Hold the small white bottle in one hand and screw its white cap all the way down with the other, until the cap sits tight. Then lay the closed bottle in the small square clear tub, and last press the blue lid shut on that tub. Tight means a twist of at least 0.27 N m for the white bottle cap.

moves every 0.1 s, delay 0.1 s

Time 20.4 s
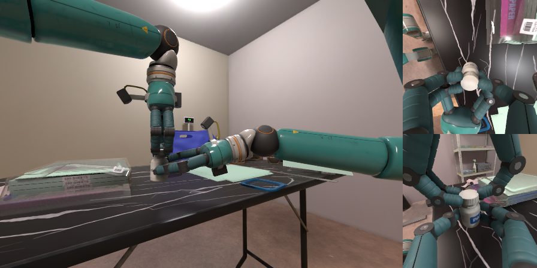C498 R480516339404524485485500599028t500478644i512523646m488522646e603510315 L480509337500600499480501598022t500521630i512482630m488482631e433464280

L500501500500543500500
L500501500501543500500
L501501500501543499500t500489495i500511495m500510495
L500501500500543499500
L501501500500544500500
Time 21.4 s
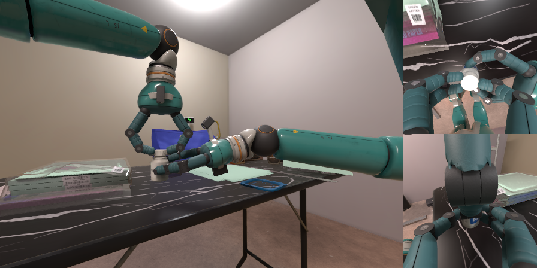C498 R480516338404524485485500599028t500478644i512523646m488522646e603510315 L479509337499600499598501521022t500521630i512482630m488482631e433464280

L501500500500544499500t500482490m500516491
L500501500500544499500i500517491m500517491
L500501500500544499500
L500501500500543500500
L500502500500540500500
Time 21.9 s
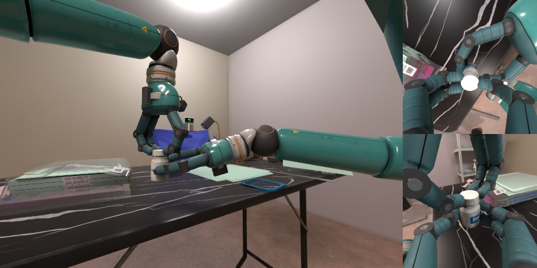C498 R480516338404524485485500599027t500478644i512523646m488522646e603510315 L479509337499600500577500436022t500521630i512482630m488482631e433464280

L500502500500537499500
L500501500500530499500
L500501500500522500500
L500501500499517500500
L500501500499514500500
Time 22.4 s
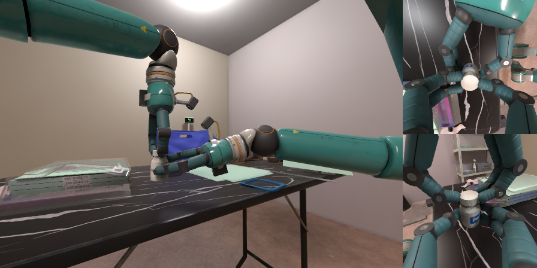C498 R480516338404524485485500599028t500478644i512523646m488522646e603510315 L479509337499600500534501406021t500521630i512482630m488483631e432464280

L500501500500513500500
L500501499500513500500
L500501499500510500500
L501501500499507500500
L501501500499505499500
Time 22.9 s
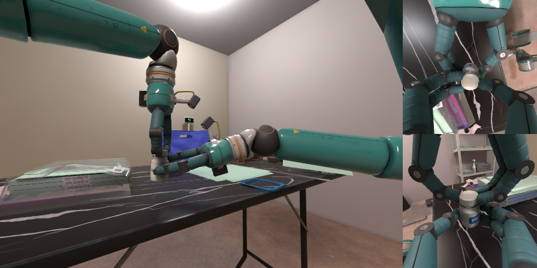C498 R480516339404524486485500599028t500477645i512522645m488522645e603509315 L479509337499600500510501401021t500521630i512482630m488484631e432464280

L501501500500505499500
R500500500500500500500 L500500500500499500500
hold
hold
hold
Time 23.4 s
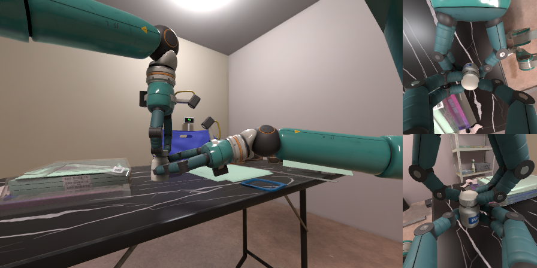C498 R480516339404524487486501599027t500477645i512522645m488521645e603509315 L479509337499600500509500400021t500521630i512482630m488484631e433464280

Lt500481490i500518490m500515492
L500500500500502500500
L500500500500506500500
L500500500500507500500
hold
hold
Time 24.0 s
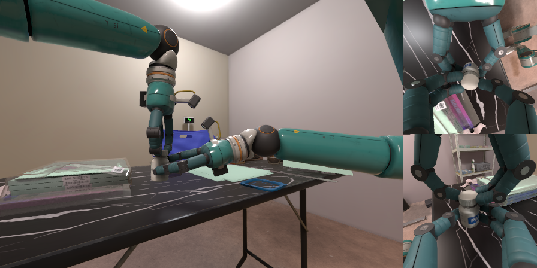C498 R480516339404524487486501599028t500477645i512521645m488521645e603509315 L479509337499600501503501400021t500521630i512482631m488484631e433464280

Rt500528488i500480494m500480494 Lt500486493i500514493m500511494
Rt500523490i500484495m500484495 Lt500495498i500505498m500504498
Rt500520492i500486496m500486496 Lt500501500i500499500m500499500
Rt500518493i500488497m500488497 Lt500502500i500498500m500498500
Rt500516494i500489497m500489497 Lt500503500i500496500m500496500
Rt500515495i500489497m500490497 Lt500504500i500496500m500495500
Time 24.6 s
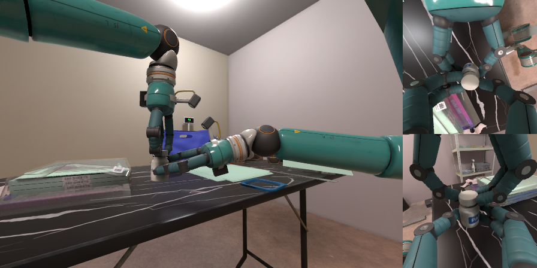C498 R480516339404524487486501599028t500476645i512522646m488522645e603509315 L479509337499600500503500400023t500522630i512481631m488483631e433464280

Rt500514495i500490497m500490497 Lt500505499i500496500m500491500
Rm500490498 Lt500503500m500494500
Rt500513496m500491498 Lt500500499m500497500
Ri500490498
Lt500502500i500497500m500497500
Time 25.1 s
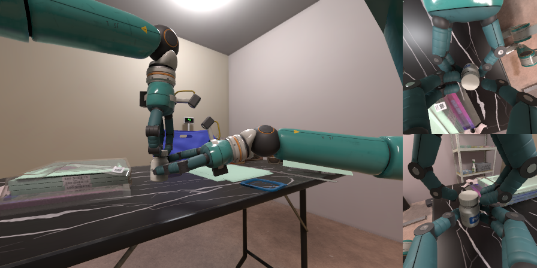C498 R480516339404524486486500599029t500477645i512523646m488523646e603509315 L479509337499600500502500400035t500527630i512476631m488475631e433464280

Rt500512496i500491497 L500496500t500506501i500493500m500494500
L499491499
R500499502499501499500 L497483497501499500500t500503500
R499499505497504497500 L493478494503496499500
R498498512494509494500 L485475486507491497500
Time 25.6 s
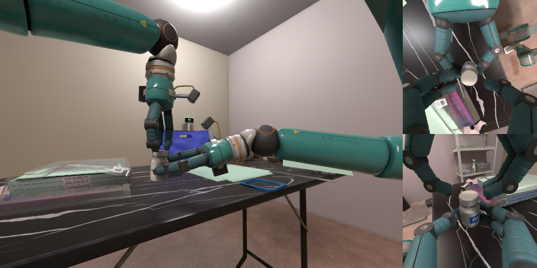C498 R480516339404525486486501599029t500477645i512523646m488523646e603509315 L479505337499600501503501400045t500532630i512470631m488470631e432462280

R497496519491514491500 L477476478510487496500
R496495521490516489500 L473481475511485496500
R496496521489516488500 L473486474512485496500
R496496522489516488500 L475488475512485496500
R497495523489516489500e485461511 L477490478510486496500
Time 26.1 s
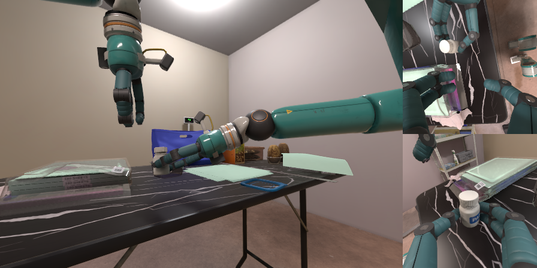C498 R479514349408540504512517598029t500477645i512523646m488523646e602481324 L467494326503598520526519405046t500532630i512469631m488469631e408459270

R498494524489516489500 L480492481508488497500
R498496524489516489500 L482492482508489497500
R496495527488519487500 L484494484507491497500
R494493533485524484500 L487495487505493498500
R494492538484526482500 L492496493503495499500
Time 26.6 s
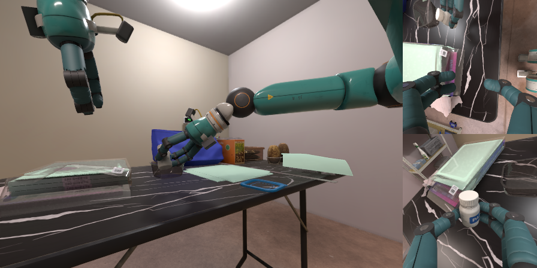C498 R477513361421558518541530586029t500477645i512523646m488523646e594474331 L456490316503593537547531417046t500532630i512469631m488469631e392459258

R493492538483526482500
R493492537483526482500
R493491538483526481500
R493493535484524483500
R493494531486522485500e442483509
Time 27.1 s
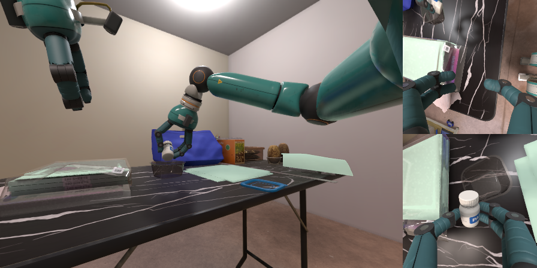C498 R475509384460589524587528539029t500477645i512523646m488523646e564480345 L454488314502591541552534422046t500532630i512469631m488469631e390459256

R494496529488520486500
R495498526489517488500
R495502521491514490500
R497504513495509494500
R499504506498504497500 L500500499
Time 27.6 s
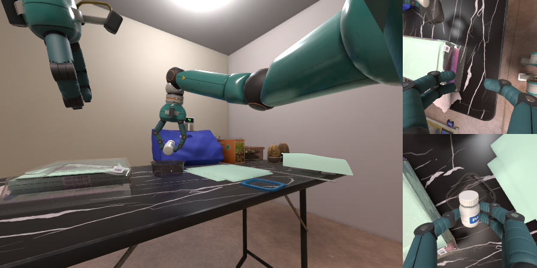C498 R473507398490599510599510501029t500477645i512523646m488523646e534471346 L454488314502591540552534421046t500532630i512469631m488469631e390458256

hold
R500502501 L500500500
hold
hold
R499503500500500501500t500511497i500492498m500492498
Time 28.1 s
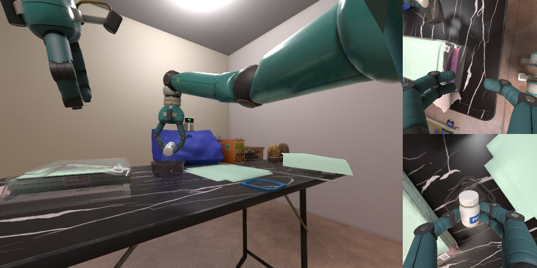C498 R473508400493599509600507497029t500477645i512523646m488523646e529470346 L454488314502591540552534421046t500532630i512469631m488469631e390459256

R498506501500500502500t500509497i500493498m500493498
R497512502500500502500t500508498i500494499
R496517503500500502500t500507498m500494499
R495521503500500502500i500495499m500495499
R496523502500500502500t500507498
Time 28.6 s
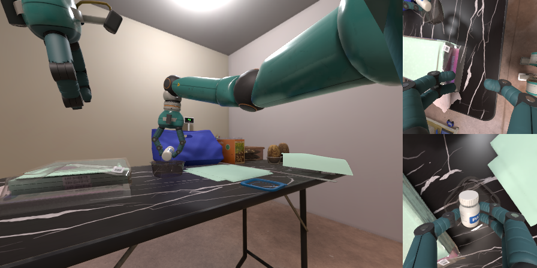C498 R472512400491599509599510497029t500476645i512523646m488523646e530473346 L454488314502591540552534421046t500532630i512469631m488469631e390459256

R497522501
R498519499t500506499
R499513496i500495499
R501508492t500506498m500495499
R502504488
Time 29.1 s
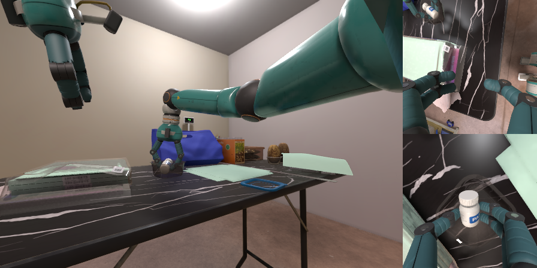C498 R470524400489599509599512497030t500476645i512523646m488523647e531478346 L454488314502591540552533421046t500532630i512469631m488469631e390459256

R503502485
R503500486
R502501488
R501501491
R501502496
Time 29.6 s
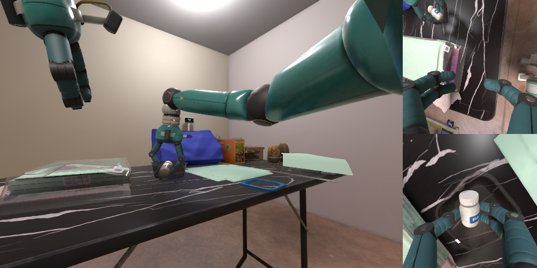C498 R471525394488599509599512497030t500476645i512523647m488523647e538481347 L454488314502591540552534421046t500532630i512469631m488469631e390459256

R500503501
R499504503
R499504503
R500504502
hold
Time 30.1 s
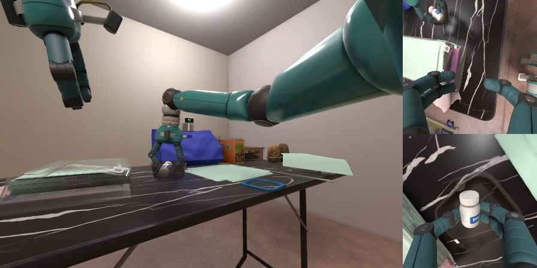C498 R471525393488599509599512497030t500477645i512524647m488523647e538481347 L454488314502591540552534421046t500532630i512469631m488469631e390459256

hold
R500500500
hold
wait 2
R500500500
hold
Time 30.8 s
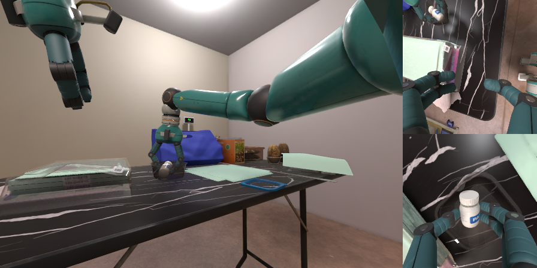C498 R471525393488599509599512497030t500476645i512524647m488523647e538481347 L454488314502591540552534421046t500532630i512469631m488469631e390459256

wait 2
Rt500504499i500496499m500497499
Rt500501500i500499500m500499500
Rt500499500i500501500m500501500
Rt500498500i500502500m500502500
Ri500502500m500502500
hold
Rt500499500
R500501501m500501500
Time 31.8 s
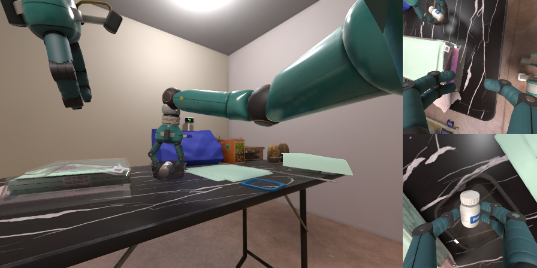C498 R471525393488599509599512497034t500474645i512526647m488525647e538481347 L454488314502591540552534421046t500532630i512469631m488469631e390459256

R501500501
R503494501
R504486500500501500500t500496500i500504500m500506500
R505477499500502501500m500505500
R509473497500505501500t500495501i500504500
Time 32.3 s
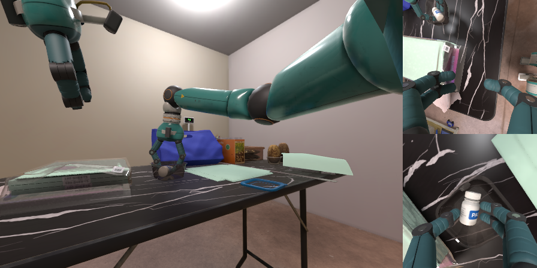C498 R472522393489599509599512497037t500473645i512527647m488527647e539479347 L454488314502591540552533421046t500532630i512469631m488469631e390459256

R517474494501512503500t500489501i500511500m500510500
R525479491502520505500t500481501i500518500m500518500
R533488488503529507500t500475500i500524500m500525500
R538494487503535509500t500476499i500524499m500524499
R540497486503538510500i500516499m500516499
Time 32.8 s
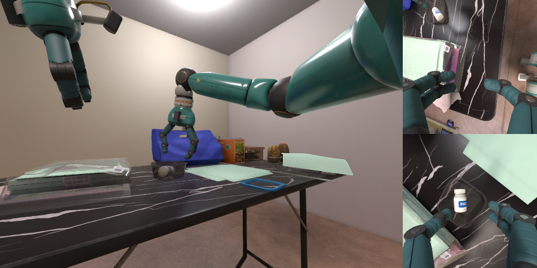C498 R480511390485598515595518474067t500457646i512542647m488541647e554476347 L454488314502591540552533421046t500532630i512469631m488469631e390459256

R541498486503539510500
R542499486502539509500
R542499486500539508500t500499500
R542500485498539507500
R543502485495540507500
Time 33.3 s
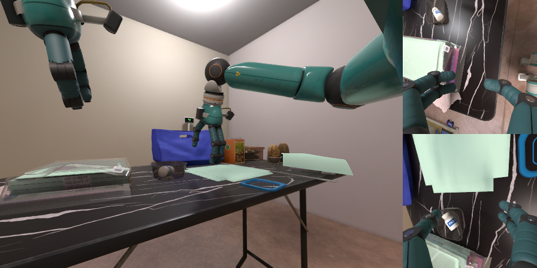C498 R505509382486593534544536418106t500438645i512561647m488561646e582471338 L454488314502591540552533421046t500532630i512469631m488469631e390459256

R544503486491539506500
R545504487488538505500
R546504487487538505500
R544506487487537505500
R538510489487534504500
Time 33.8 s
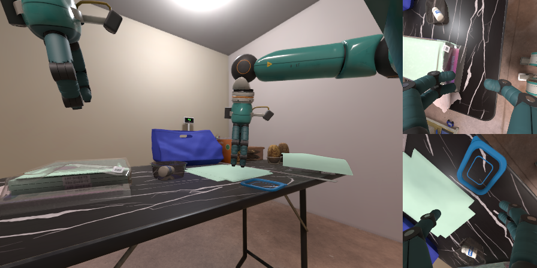C498 R530511374498597524472523407107t500437645i512561647m488561646e597458325 L454488314502591540552533421046t500532630i512469631m488469631e390459256

R529515492488530503500
R518519495489523502500
R509520498490516501500
R503516500493510501500
R501511500496506500500
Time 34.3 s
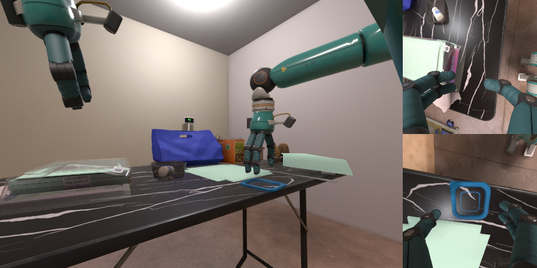C498 R544518370500600505431503428107t500437645i512561647m488561646e600452319 L454488314502591540552533421046t500532630i512469631m488469631e390459256

hold
hold
R500500500
R500502501
R500504501
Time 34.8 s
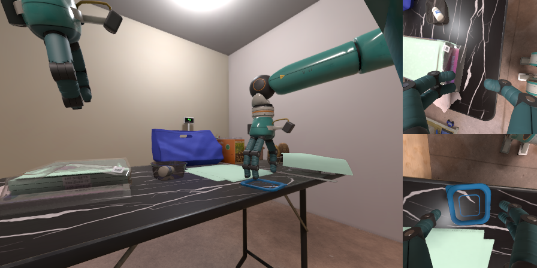C498 R544522369500600500425499434107t500437645i512561647m488561646e600453321 L454488314502591540552534421046t500532630i512469631m488469631e390459256

R499506501
R499508501
R499510501
R499510501
R499508501
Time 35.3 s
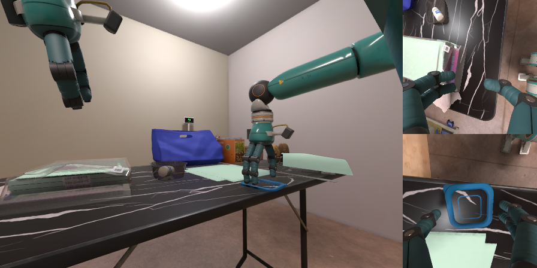C498 R544526370500600500425500434107t500437645i512561647m488561646e599455322 L454488314502591540552534421046t500532630i512469631m488469631e390459256

R500506501
R500504500
R500502500
R500501500
hold
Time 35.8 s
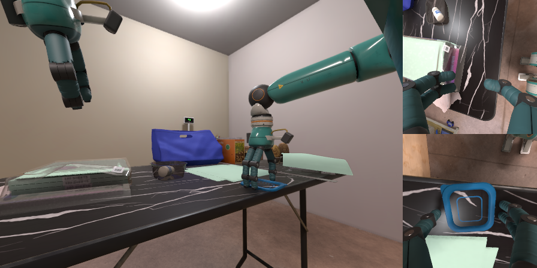C498 R544528370500600500425500434107t500437645i512561647m488561646e599456322 L454488314502591540552534421046t500532630i512469631m488469631e390459256

hold
R500501500t500510500i500492500m500491500
R500502500t500504500i500499500m500498500
Rt500505501i500498501m500497501
R500502499t500504501i500498501m500499501
R502502496
R505503492499502500500
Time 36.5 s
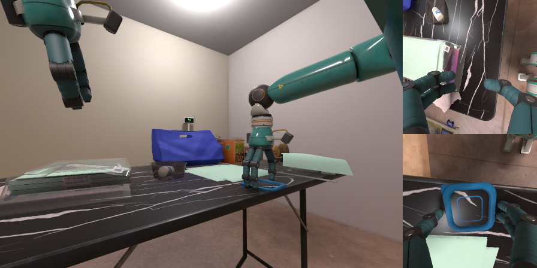C498 R544528370500600500425500434099t500441646i512558647m488557647e599456322 L454488314502591540552534421046t500532630i512469631m488469631e390459256

R509503487499504500500
R511503484499504500500
R511503484499503500500
R509503486499503500500e505488488
R506503490
